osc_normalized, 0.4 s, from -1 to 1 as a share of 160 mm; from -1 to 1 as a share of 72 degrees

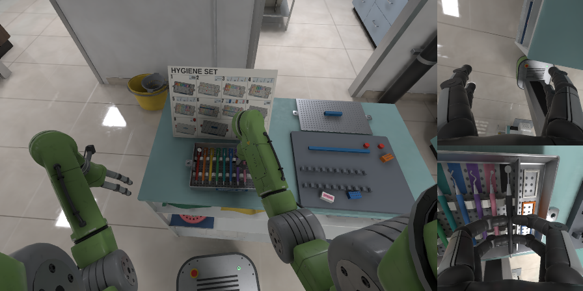R 464 -173 912, -3 -18 -98, -13 -98 18, 4, tips 18 -10 130, 18 10 130, -18 10 130, -18 -10 130. L 382 335 987, 0 0 -100, 0 -100 0, 126, tips 18 74 147, 18 -74 147, -18 -74 147, -18 74 147. Base. Head -6 57. Camera 102 -6 1635, 54 -5 -84, -10 -100 0

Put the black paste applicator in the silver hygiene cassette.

[0.004, -0.004, -0.011, 0.001, -0.002, 0.002, 1.00, 0.000, 0.000, 0.000, 0.000, 0.000, 0.000, 0.000, 0.000, 0.000, 0.000, 0.000, 0.000, 0.000, 0.000, 0.000, 0.000, 0.000, 0.000, -1.00, 0.000, 0.000, 0.000, 0.000, 0.000, 0.000, 0.000, 0.000, 0.000, 0.000, 0.000, 0.000, 0.000, 0.000, 0.000, 0.000, 0.000]
